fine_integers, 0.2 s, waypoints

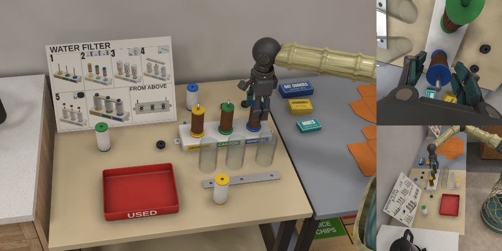R 651 -613 117, 0 1 -100, 75 -66 -1, 66. Camera 135 426 1132, 44 -57 -70, -78 -63 2
65061,-61265,11671,-28551,-12954,11,6621

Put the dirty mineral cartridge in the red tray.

65038,-61287,11682,-28551,-12951,6,2818
